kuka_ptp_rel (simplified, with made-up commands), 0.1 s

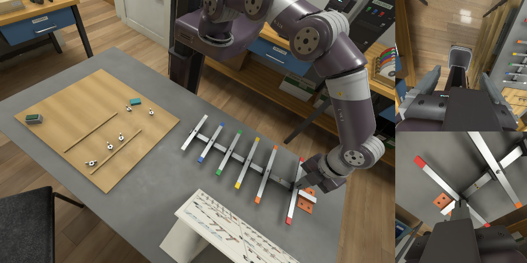R joints 22 67 14 47 1 52 95, 568 -395 61, 1 0 -100, -89 46 -1, 2. L joints -29 10 0 115 0 55 29, 350 27 321, 0 0 -100, 0 -100 0, 94. Torso joints 801. Base. Camera 323 -799 593, -20 54 -81, 82 55 16

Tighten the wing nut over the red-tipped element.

R: PTP_REL {A1 -0.03, A2 -0.19, A3 0.12, A4 0.19, A5 -0.02, A6 -0.14, A7 0.03}
R: GRIP(29.5)
L: PTP_REL {A1 0.04, A2 -0.12, A3 0.02, A4 0.14, A5 0.01, A6 -0.07, A7 -0.05}
